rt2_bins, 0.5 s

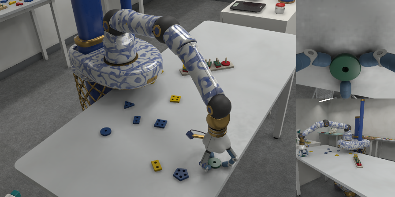R 672 -78 1, 0 0 -100, 2 100 0, 47, tips 0 -32 133, 27 15 133, -27 16 133. Base. Camera 1133 -716 833, -64 51 -57, 66 75 -7

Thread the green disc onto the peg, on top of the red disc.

0 128 128 127 128 128 128 209 128 132 125 122 124 124 135 125 124 128 128 128
